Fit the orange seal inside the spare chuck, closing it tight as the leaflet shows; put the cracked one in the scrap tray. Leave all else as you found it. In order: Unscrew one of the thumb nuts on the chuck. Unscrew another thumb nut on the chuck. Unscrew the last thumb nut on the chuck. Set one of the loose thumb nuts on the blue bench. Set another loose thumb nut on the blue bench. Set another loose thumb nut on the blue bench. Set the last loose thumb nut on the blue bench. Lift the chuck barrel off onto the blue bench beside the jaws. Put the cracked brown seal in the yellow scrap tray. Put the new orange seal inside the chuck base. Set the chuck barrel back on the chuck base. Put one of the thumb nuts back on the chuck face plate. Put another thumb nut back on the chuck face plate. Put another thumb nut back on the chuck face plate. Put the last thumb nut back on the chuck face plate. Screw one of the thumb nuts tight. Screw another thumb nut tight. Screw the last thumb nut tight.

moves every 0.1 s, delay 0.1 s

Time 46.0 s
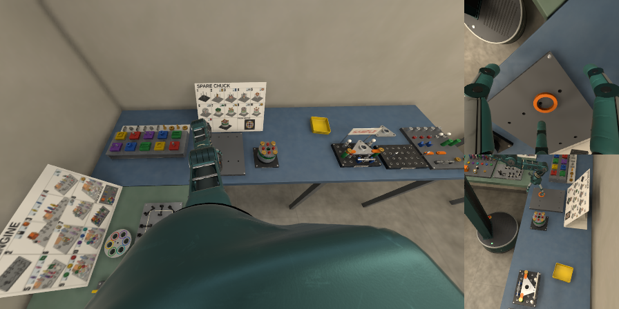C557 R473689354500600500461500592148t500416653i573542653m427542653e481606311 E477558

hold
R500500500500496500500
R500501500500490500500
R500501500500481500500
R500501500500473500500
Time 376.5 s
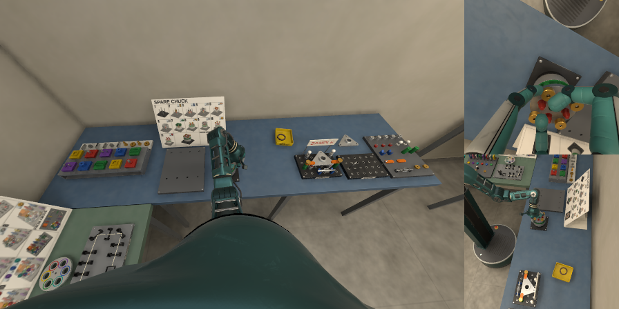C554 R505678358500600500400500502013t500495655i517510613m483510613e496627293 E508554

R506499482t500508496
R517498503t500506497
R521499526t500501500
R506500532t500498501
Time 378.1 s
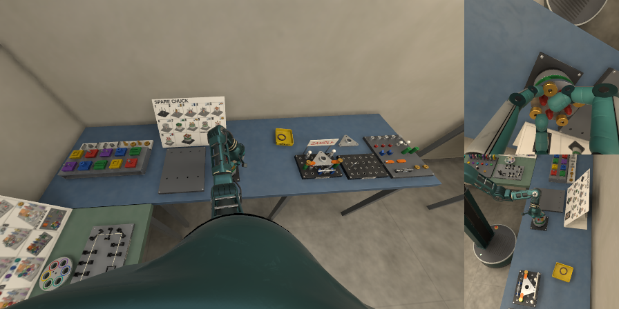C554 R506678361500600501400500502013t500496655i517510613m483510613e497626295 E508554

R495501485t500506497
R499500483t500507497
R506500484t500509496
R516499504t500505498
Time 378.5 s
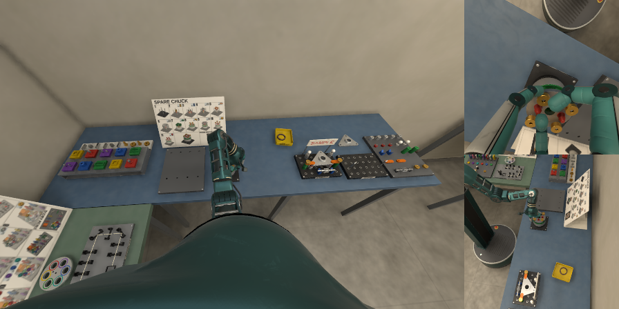C554 R505678355500600500400500502011t500498653i517510613m483510613e497630291 E508554

R520498526t500499500
R505499532
R486501524
R480501505
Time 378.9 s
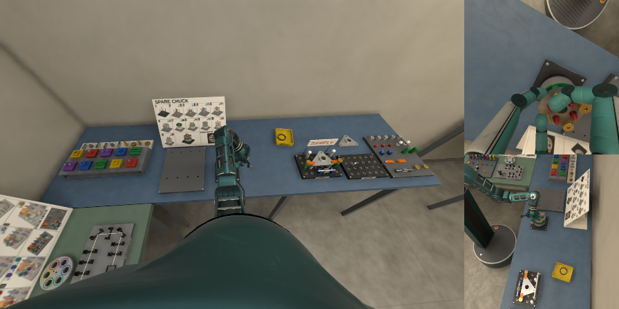C554 R510677362499600500400499502010t500501652i517510613m483510613e499625297 E508554

R485500489
R495501484
R500501485
R498502484
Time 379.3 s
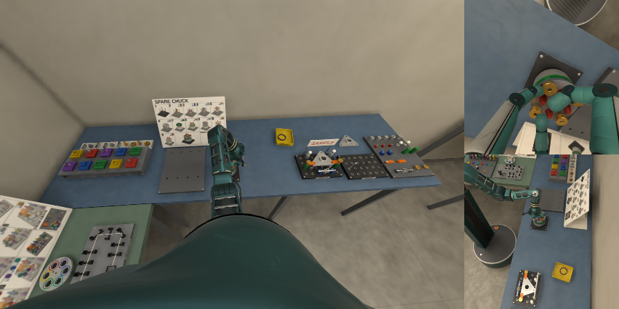C554 R506677361500600501400500502013t500495655i517510613m483510613e498626296 E508554

R495502485
R498500482t500507497
R506499483
R517499503t500506497
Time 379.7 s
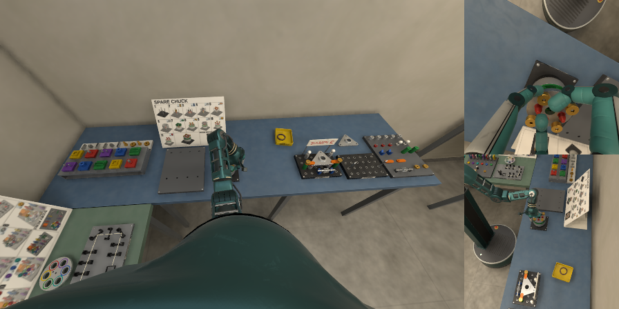C554 R505678355500600500400500502012t500497654i517510613m483510613e497630291 E508554

R521499526t500501500
R505499532t500499501
R486501523t500498501
R480501505
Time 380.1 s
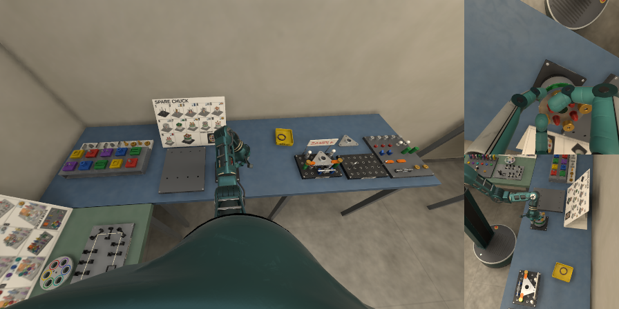C554 R510677362499600500400499502011t500501652i517510613m483510613e499625297 E508554

R485501490
R494500484
R500501484
R498502484
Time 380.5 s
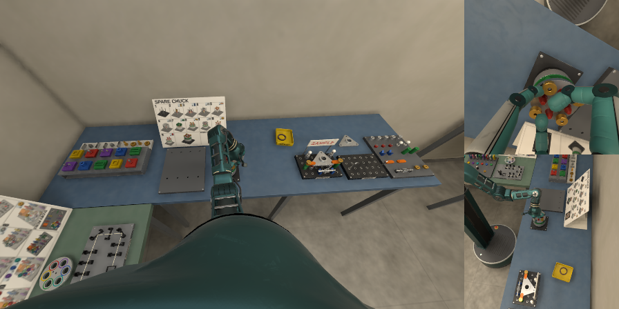C554 R506677361500600501400500502013t500495655i517510613m483510613e498626296 E508554

R495502485t500507497
R499500483t500508496
R506499483t500509495
R516498503
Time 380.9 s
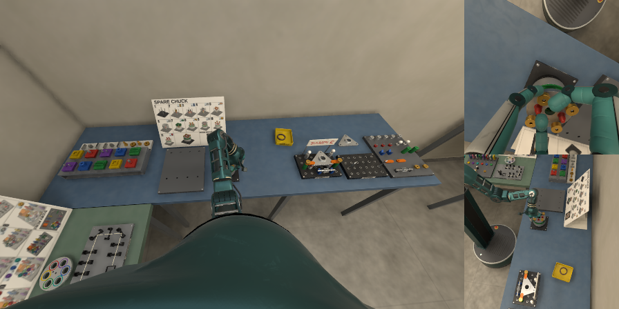C554 R505678355500600500400500502011t500498654i517510613m483510613e497630291 E508554

R521499526t500499500
R506500532t500497502
R486501524
R480501505
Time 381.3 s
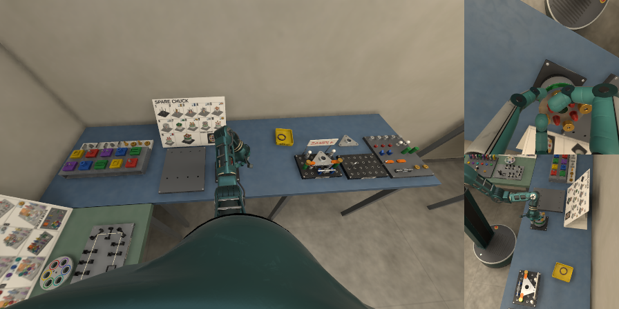C554 R510677362499600500400499502011t500501652i517510613m483510613e499625297 E508554

R485500489
R494501484
R500501485
R499502484t500506497
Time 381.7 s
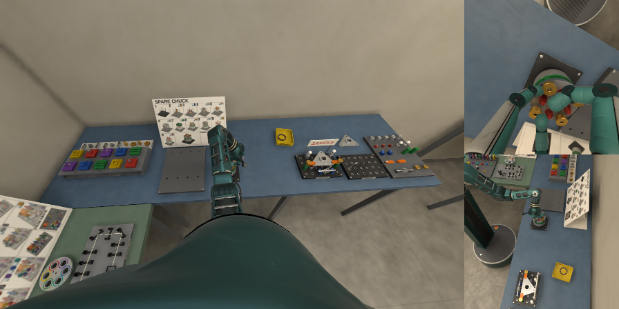C554 R506677361500600501400500502013t500495655i517510613m483510613e498626296 E508554

R496502485t500506497
R499500483t500507497
R507499483t500507496
R517498504t500505497
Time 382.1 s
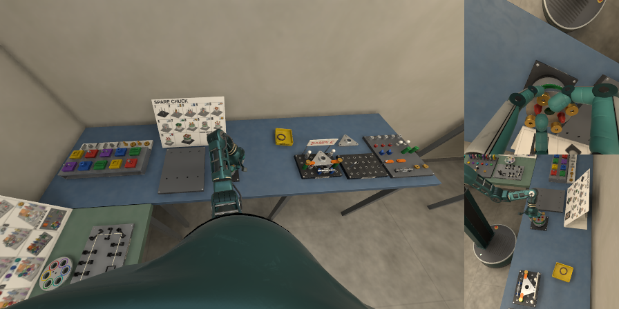C554 R505678355500600500400500502011t500499653i517510613m483510613e497630291 E508554

R520498526t500499500
R505500531t500497502
R487501524
R484500513
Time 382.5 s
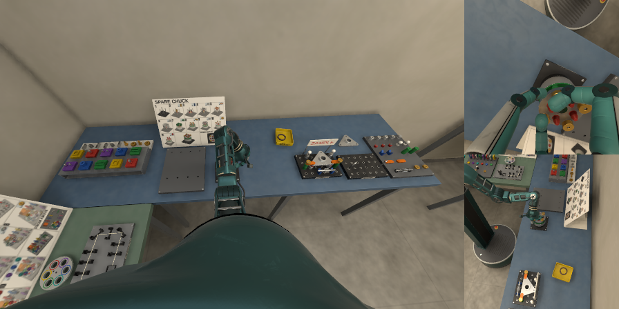C554 R510677362499600500400499502011t500501652i517510613m483510613e499625297 E508554

hold
hold
R501500499
R501501499
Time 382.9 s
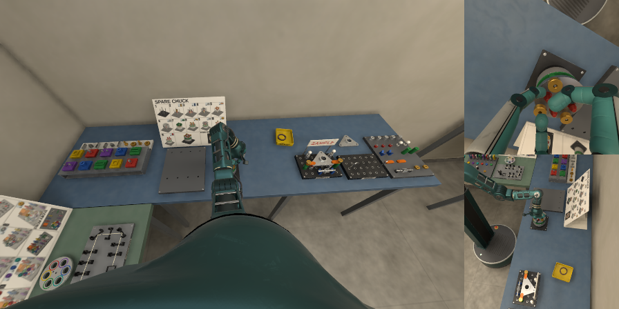C554 R507677365500600500400500502010t500500653i517510613m483510613e498622300 E508554

R497502494
R493502487
R495501484
R498500485
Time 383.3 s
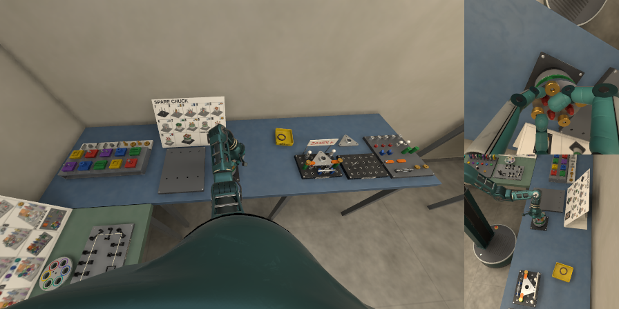C554 R505678362500600500400500502010t500499653i517510613m483510613e497625297 E508554

R497501485t500503498
R496502486t500505497
R500500484t500507497
R507499484t500507496
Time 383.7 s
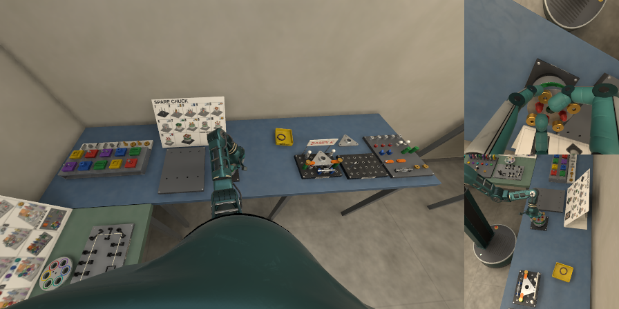C554 R505678357500600500400500502013t500495655i517510613m483510613e497628292 E508554

R517499504
R520498526t500499500
R505499531
R486501523
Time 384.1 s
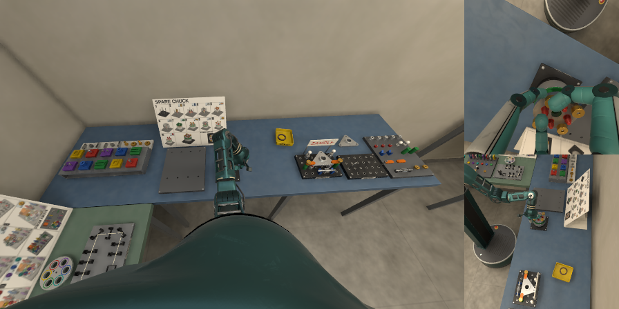C554 R511677359500600500400500502011t500502651i517510613m483510613e500628294 E508554

R481501506
R485501490t500500501
R494501484
R499501484
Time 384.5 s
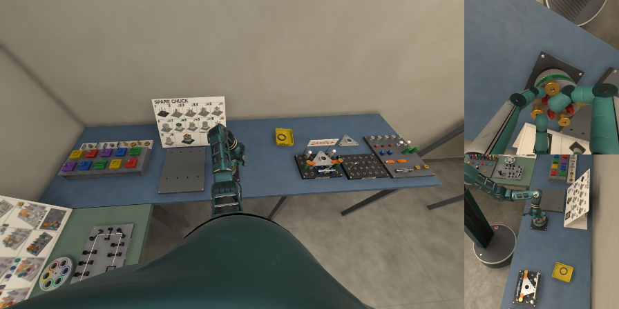C554 R506678362500600500400500502010t500499653i517510613m483510613e498625297 E508554

R498502484t500505497
R496502485t500506497
R499500483500500500500t500507496
R506499483t500508496
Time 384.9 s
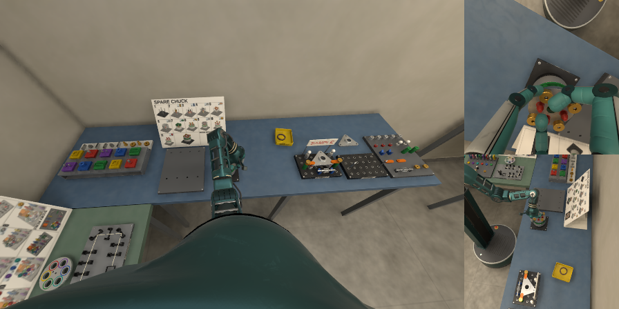C554 R505678357500600500400500502013t500495655i517510613m483510613e496628292 E508554

R517498504t500505497
R521499526t500499500
R505500531t500498501
R486501524
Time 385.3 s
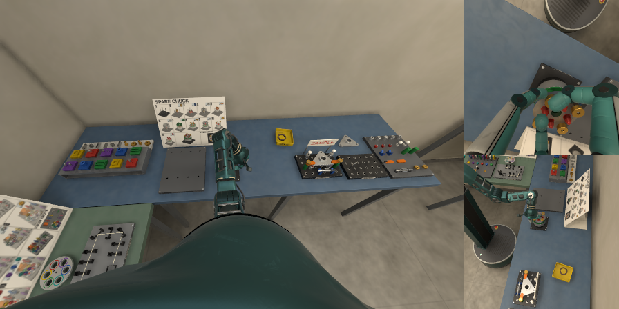C554 R511677359500600500400500502011t500502651i517510613m483510613e500628294 E508554

R484500512t500499501
R492499503
hold
hold
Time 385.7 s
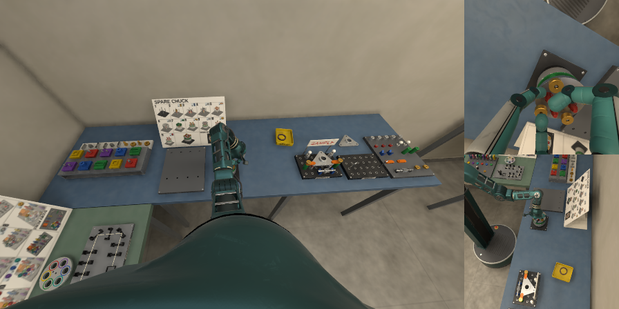C554 R507678365500600500400500502010t500500652i517510613m483510613e498623299 E508554

hold
hold
R496501493
R492501486
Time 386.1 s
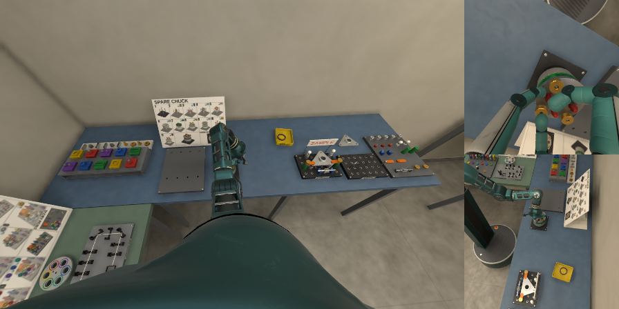C554 R507678365500600500400500502010t500500653i517510613m483510613e497623299 E508554

R495501484
R499501485
R498502484
R495501484t500505497
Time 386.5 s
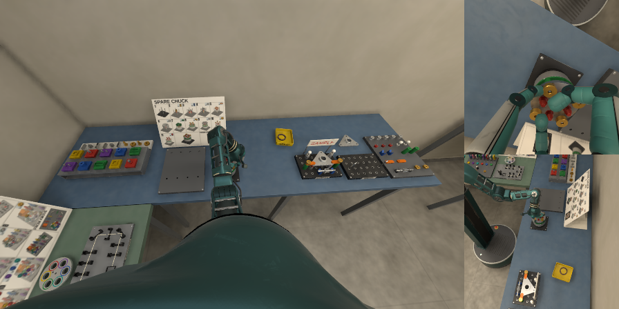C554 R506678360500600501400500502012t500496654i517510613m483510613e497627294 E508554

R499500482t500506497
R507499483
R517498504
R520498527t500499500
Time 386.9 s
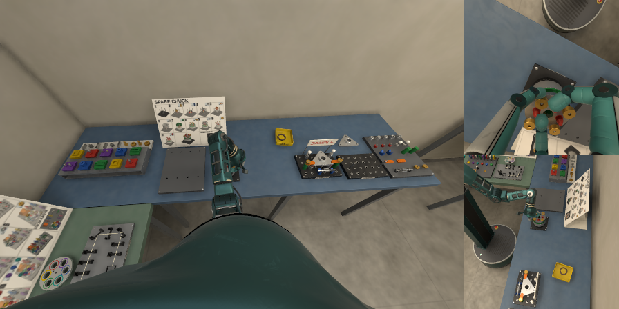C554 R507678353500600500400500502011t500501652i517510613m483510613e499631289 E508554

R504500532t500498501
R486501524
R484500512
hold
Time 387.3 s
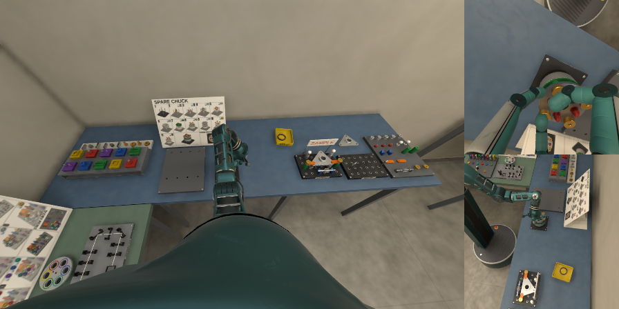C554 R508678363500600500400500502010t500500652i517510613m483510613e498623298 E508554

hold
hold
hold
R501501501
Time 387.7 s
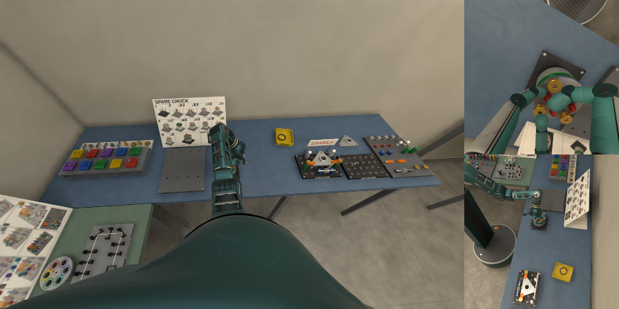C554 R507677365500600500400500502010t500500653i517510613m483510613e498623300 E508554

R498501497
R493501489
R493501485
R498500486
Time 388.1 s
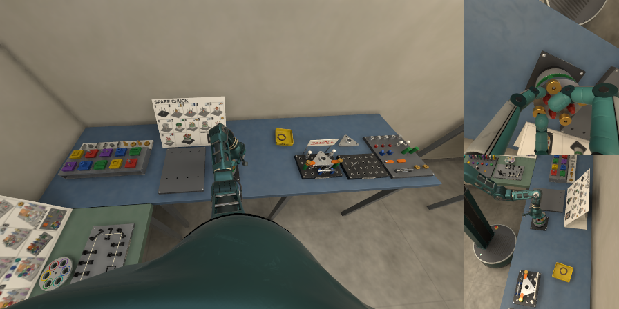C554 R506678363500600500400500502010t500500653i517510613m483510613e497624297 E508554

R499502485t500504498
R496501486
R497500484t500505497
R503500481t500507496
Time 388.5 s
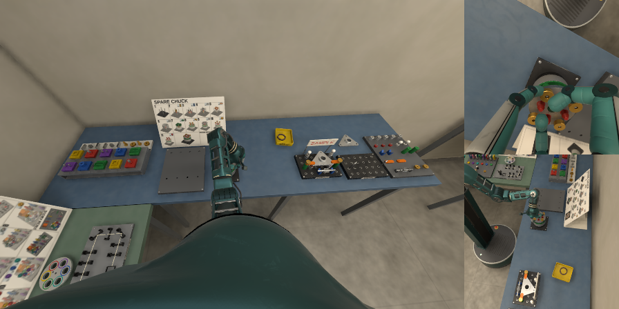C554 R505678358500600500400500502013t500495655i517510613m483510613e497628293 E508554

R512499493t500508496
R521499517t500501500
R513499531t500498501
R493500529
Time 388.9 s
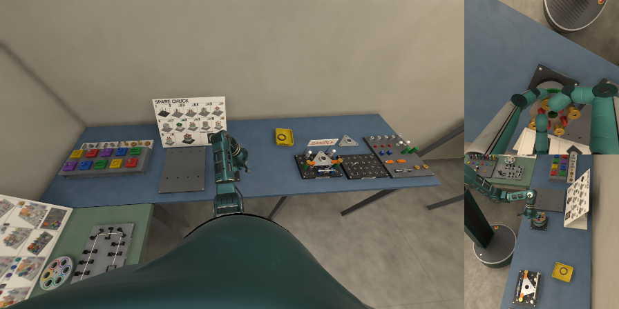C554 R511678357500600500400500502012t500503651i517510613m483510613e500629292 E508554

R483500519
R488499507
R496499500
hold
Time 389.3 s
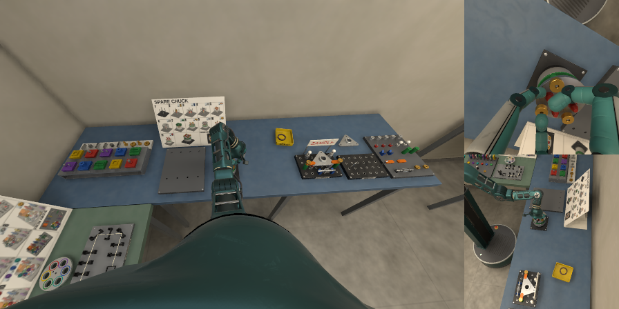C554 R507678365500600500400500502010t500500652i517510613m483510613e498622299 E508554

hold
hold
R500493501500499500500
R499485501500497500500
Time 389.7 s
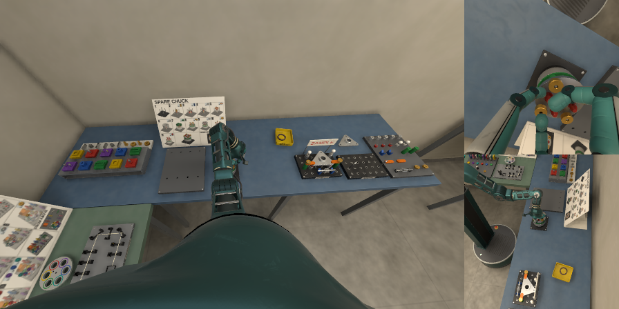C554 R507677365500600500400500502010t500500652i517510613m483510613e497623300 E508554

R496483505500488500500
R493487511499477500500
R491492517499470500500
R489496522500467500500
